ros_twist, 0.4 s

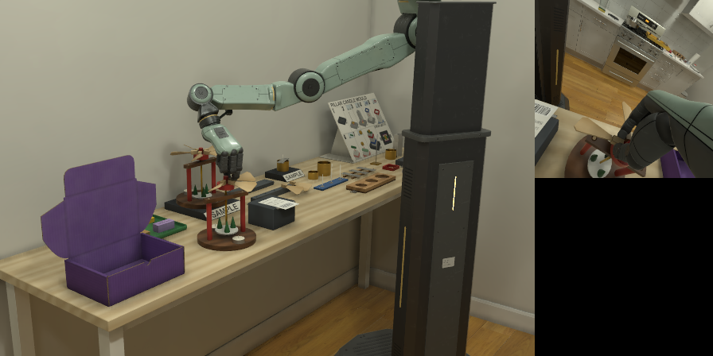R 67 643 203, 7 -7 -100, -97 -25 -6, 2, tips 20 39 148, 23 66 149, 8 54 76, -13 52 68. Base. Camera -1748 1265 735, 89 -36 -27, -38 -93 0

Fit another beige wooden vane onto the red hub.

twist: {linear: {x: 0.003, y: -0.007, z: 0.027}, angular: {x: 0.00, y: 0.00, z: 0.00}}
gripper: {position: 0.002}
thumb: {thumb_x: 0.000, thumb_y: 0.000, thumb_z: 0.000}
index: {index_x: 0.000, index_y: 0.000, index_z: 0.000}
middle: {middle_x: 0.000, middle_y: 0.000, middle_z: 0.000}
ring: {ring_x: 0.000, ring_y: 0.000, ring_z: 0.000}
cmd_vel: {linear: {x: 0.000, y: 0.000}, angular: {z: 0.000}}
